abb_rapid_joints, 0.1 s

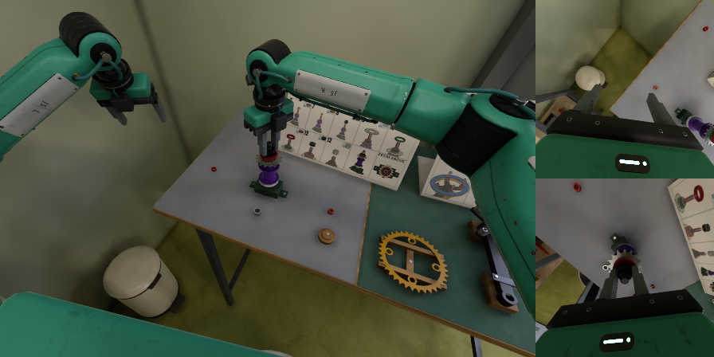R joints 93 1 -87 74 -88 94 23, 600 112 167, -1 0 -100, 76 -65 0, 26. L joints 66 65 -45 109 -110 104 54, 583 436 223, 32 12 -94, 35 -94 0, 86. Torso joints 684. Base. Camera 134 19 560, 67 14 -73, 20 -98 0
T_ROB_R: MoveAbsJ [93.1,1.0,-86.9,74.0,-87.8,94.0,23.5], vmax, fine, tool0;
T_ROB_R: g_MoveTo 26.5;
T_ROB_L: MoveAbsJ [65.5,65.2,-44.6,109.5,-110.3,103.9,53.8], vmax, fine, tool0;
T_ROB_L: g_MoveTo 86.2;
Set_torso [684.3];
Set_base [0.0,0.0,0.0];

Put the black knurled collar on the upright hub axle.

T_ROB_R: MoveAbsJ [93.4,0.9,-87.4,74.2,-87.7,93.8,47.6], vmax, fine, tool0;
T_ROB_R: g_MoveTo 0.3;
Set_base [-0.1,0.1,0.0];
